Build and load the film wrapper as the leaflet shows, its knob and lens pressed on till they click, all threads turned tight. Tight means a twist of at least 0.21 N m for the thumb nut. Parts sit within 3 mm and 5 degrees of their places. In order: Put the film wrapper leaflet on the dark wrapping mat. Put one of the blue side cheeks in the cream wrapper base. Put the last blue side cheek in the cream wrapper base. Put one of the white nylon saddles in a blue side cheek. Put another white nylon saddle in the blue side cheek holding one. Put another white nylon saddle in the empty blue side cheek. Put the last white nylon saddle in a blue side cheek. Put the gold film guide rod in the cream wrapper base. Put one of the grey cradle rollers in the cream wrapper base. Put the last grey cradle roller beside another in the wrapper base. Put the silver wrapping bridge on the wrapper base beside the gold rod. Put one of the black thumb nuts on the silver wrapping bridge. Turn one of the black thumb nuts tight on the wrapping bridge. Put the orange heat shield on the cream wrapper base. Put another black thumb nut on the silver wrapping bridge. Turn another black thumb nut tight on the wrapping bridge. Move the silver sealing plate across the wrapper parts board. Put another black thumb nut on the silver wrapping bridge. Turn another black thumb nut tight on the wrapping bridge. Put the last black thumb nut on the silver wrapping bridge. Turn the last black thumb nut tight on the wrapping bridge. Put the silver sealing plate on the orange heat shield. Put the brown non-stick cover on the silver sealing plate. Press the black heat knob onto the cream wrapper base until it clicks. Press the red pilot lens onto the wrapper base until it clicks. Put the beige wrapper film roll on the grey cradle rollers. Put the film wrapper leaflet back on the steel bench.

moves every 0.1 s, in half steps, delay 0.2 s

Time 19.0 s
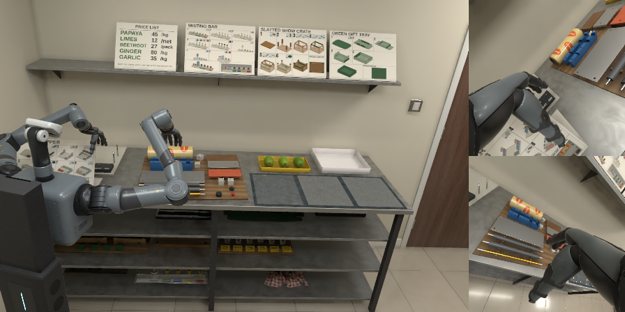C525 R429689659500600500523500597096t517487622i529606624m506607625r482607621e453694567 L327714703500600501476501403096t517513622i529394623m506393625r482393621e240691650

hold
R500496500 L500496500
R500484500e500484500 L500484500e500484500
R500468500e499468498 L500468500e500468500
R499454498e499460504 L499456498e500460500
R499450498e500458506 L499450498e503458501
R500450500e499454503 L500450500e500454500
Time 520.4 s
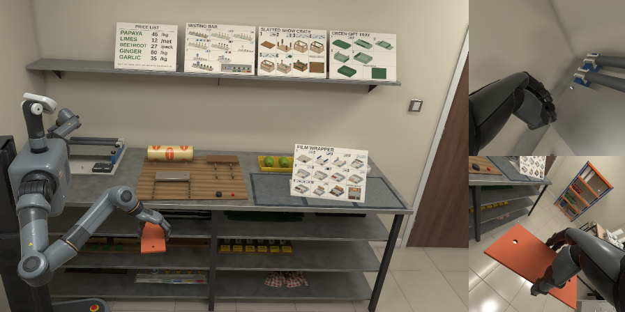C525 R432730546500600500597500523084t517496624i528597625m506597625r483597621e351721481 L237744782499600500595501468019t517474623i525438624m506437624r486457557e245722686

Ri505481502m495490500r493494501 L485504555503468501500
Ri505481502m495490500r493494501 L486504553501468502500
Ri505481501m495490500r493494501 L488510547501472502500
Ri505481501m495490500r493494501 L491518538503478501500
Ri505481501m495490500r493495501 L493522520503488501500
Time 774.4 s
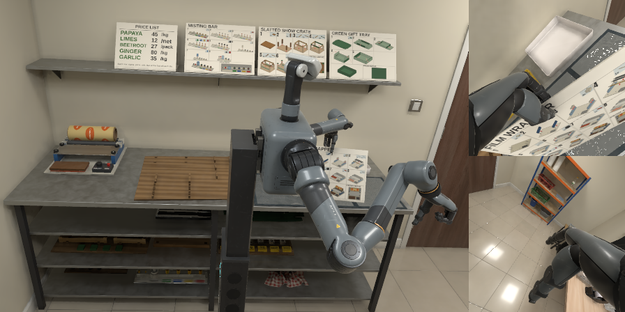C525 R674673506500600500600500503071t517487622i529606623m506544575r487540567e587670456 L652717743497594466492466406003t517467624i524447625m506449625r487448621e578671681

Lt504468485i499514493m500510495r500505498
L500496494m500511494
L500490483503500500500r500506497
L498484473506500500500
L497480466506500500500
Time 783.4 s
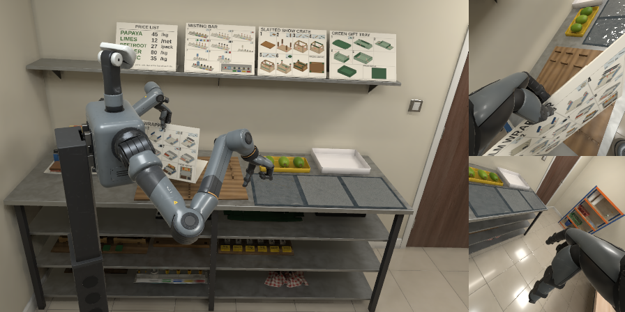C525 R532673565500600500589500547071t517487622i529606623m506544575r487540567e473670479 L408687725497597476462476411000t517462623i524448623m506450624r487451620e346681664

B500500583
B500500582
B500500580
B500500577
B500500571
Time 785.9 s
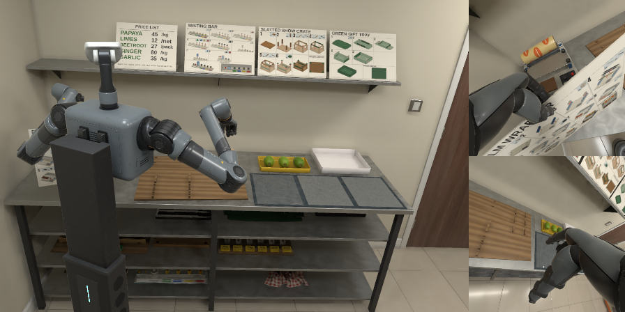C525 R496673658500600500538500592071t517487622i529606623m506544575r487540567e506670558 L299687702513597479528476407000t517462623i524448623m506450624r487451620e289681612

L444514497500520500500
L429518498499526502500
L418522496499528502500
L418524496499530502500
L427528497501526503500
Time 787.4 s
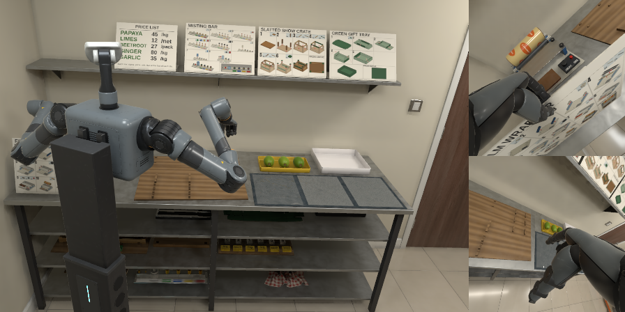C525 R496673657500600500538500592071t517487622i529606623m506544575r487540567e506670558 L270710702503597475493476403000t517462623i524448623m506450624r487451620e286679607

L499512538494498500500
L498510535496498499500
L497512531496500499500
L498512529496500499500
L499512527496498499500i499516492m500511493
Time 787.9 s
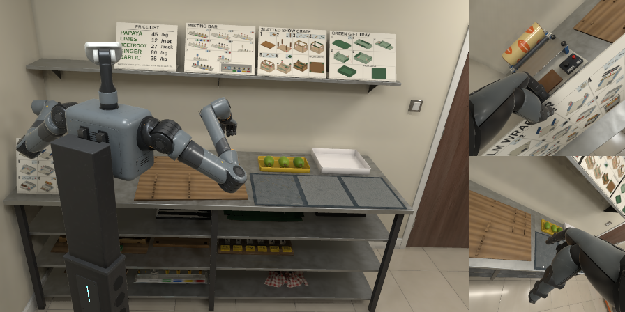C525 R497673658500600500538500592071t517487622i529606623m506544575r487540567e506670558 L269714712504595470493471405000t517462623i524448623m506450624r487451620e286676617

L499512525
L500512523498500499500
hold
L501500504
hold
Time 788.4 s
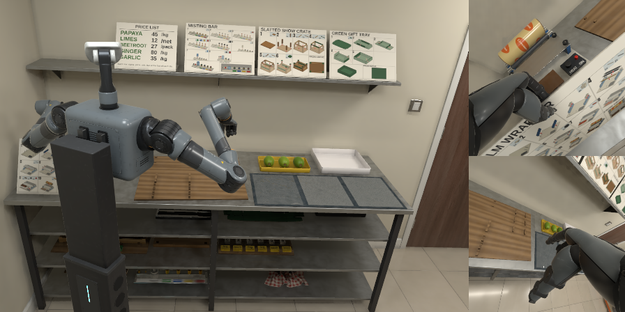C525 R496673658500600500538500592071t517487622i529606623m506544575r487540567e506670558 L269717719505594467493467406000t517462623i524448623m506450624r487451620e288673627

hold
hold
L500498500
L500500500t502485494i499508496m500506497r500501500
Lt500501500i500501500m500501500r500501500
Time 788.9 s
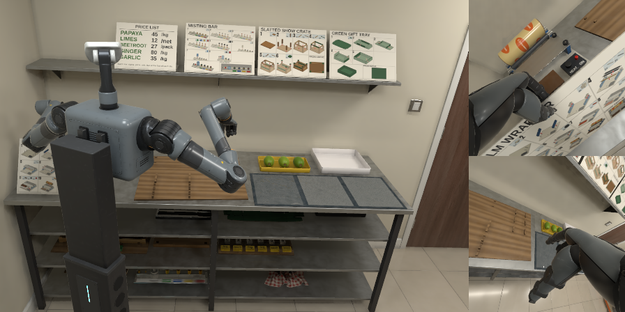C525 R496673657500600500538500592071t517487622i529606623m506544575r487540567e506670558 L269717719505594467493468406000t517462623i524448623m506450624r487451620e288673627

Li500499500m500499500r500499500
Lt500501500i500498500m500498500r500498500
Lt500501500i500498500m500498500r500497500
Lt500502500i500498500m500497500r500497500
Lt500508500i501490500m500487500r499486501
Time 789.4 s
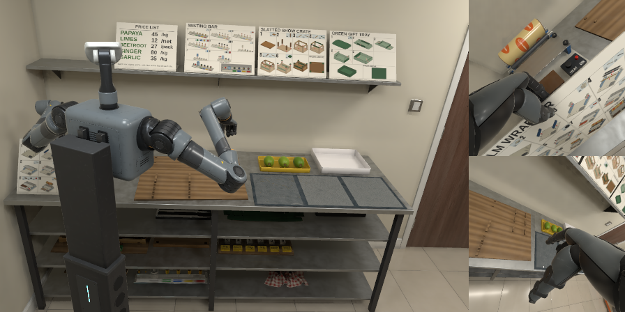C525 R496673657500600500538500592071t517487622i529606623m506544575r487540567e506670558 L269717719505594467493468406001t517464623i524445624m506448624r487449621e288673627

Lt500512500i502484500m500481499r498482501
Lt500510500i501487501m500486500r499485500
hold
hold
Lr500499500
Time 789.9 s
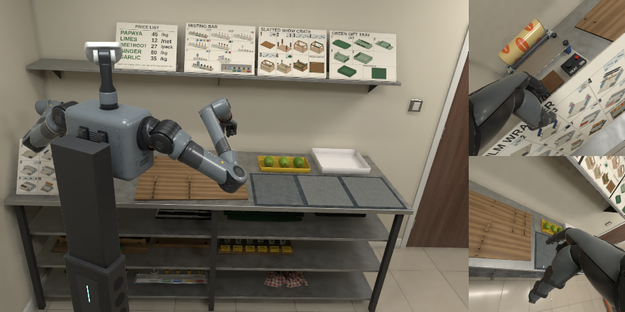C525 R497673657500600500538500592071t517487622i529606623m506544575r487540567e506670558 L269717719505594467493468406029t517476623i526430624m506430624r485431621e288673627

hold
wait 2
L499484508t500506500i501494500m500494500r499493500
L498466516t500512500i501489500m500488500r499488500
L499446525t500516500i502484500m500484500r499484500
L501432526t500518500i502483500m500482500r499484500
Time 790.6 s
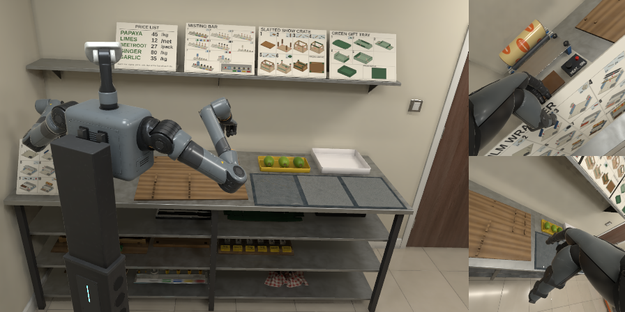C525 R496673657500600500538500592071t517487622i529606623m506544575r487540567e506670558 L269715720505594467493468406036t517479623i526427625m506427624r485427621e288673628

L508414518t500519500i502482500m500482500r498482500
L523406506502502501500t500515500i501485500m500482500r498482500
L556424497508504501500t500515498i501489499m500485500r499488500
L590452492512504502500i501493499r499493500
L605472491513506500500i501495499r500495500
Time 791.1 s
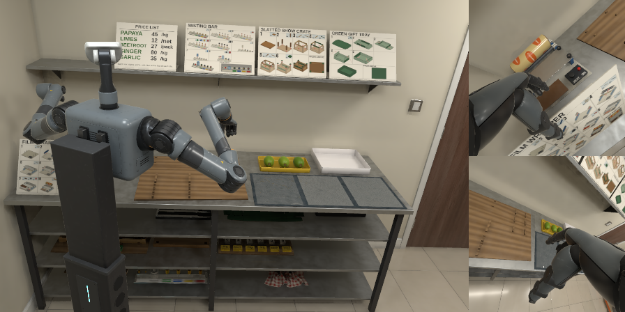C525 R496673658500600500538500592071t517487622i529606623m506544575r487540567e506670558 L272694725504595469492469405089t517505623i528400625m506399625r483400621e287666634

L611480493513508500500
L612484495513506500500
L610482495513506500500
L609482492513506498500
L611482493515506499500
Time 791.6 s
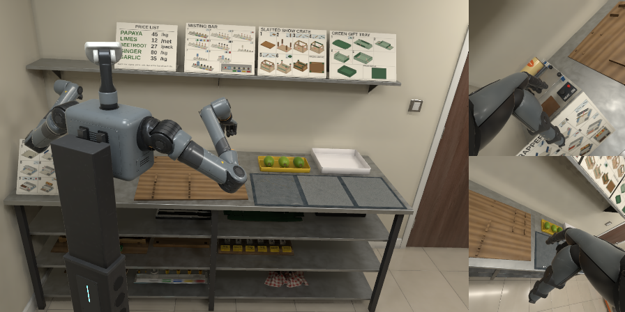C525 R497673657500600500538500592071t517487622i529606623m506544575r487540567e506670558 L301687723501598481487482402096t517513622i529396624m506393625r482393621e290674629

L611482493515508501500
L608482494515508501500
L598486494513506500500
L580488495509504499500
L556490497507504498500
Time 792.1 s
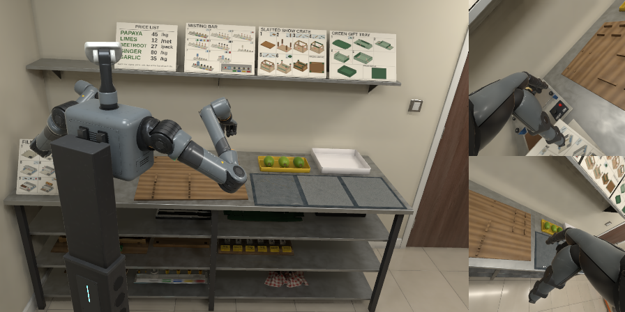C525 R497673657500600500538500592071t517487622i529606623m506544575r487540567e506670558 L331682721500600495481495402096t517513622i529396624m506393625r482393621e295680629

L535494498
L518498498503502499500
hold
L500500500500500500500
hold
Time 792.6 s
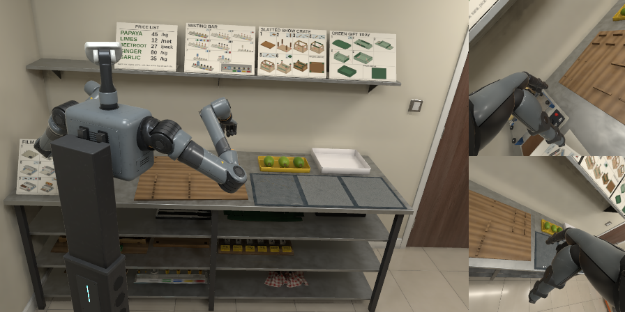C525 R497673657500600500538500592071t517487622i529606623m506544575r487540567e506670558 L342680720500600500479500402096t517513622i529396624m506393625r482393621e298681631

hold
hold
hold
hold
hold
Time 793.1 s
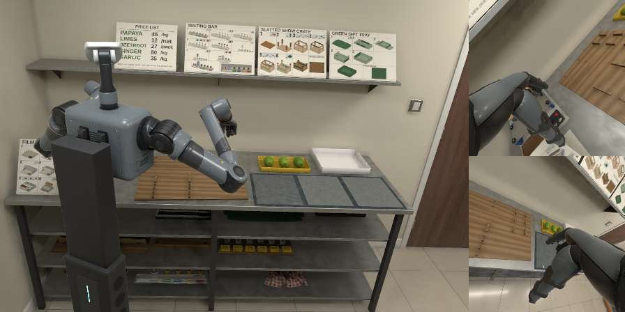C525 R497673657500600500538500592071t517487622i529606623m506544575r487540567e506670558 L342680720500600500479500402096t517513622i529396624m506393625r482393621e298681631

hold
hold
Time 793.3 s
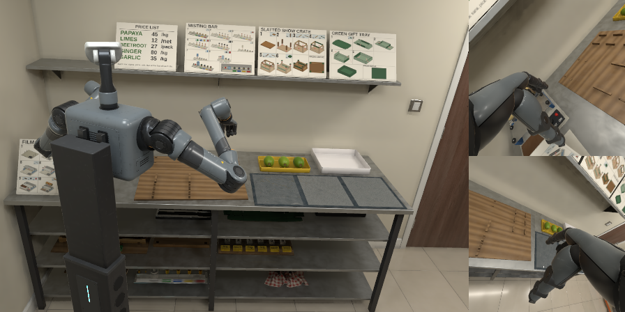C525 R497673657500600500538500592071t517487622i529606623m506544575r487540567e506670558 L342680720500600500479500402096t517513622i529396624m506393625r482393621e298681631

hold
hold
hold
hold
hold
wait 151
done
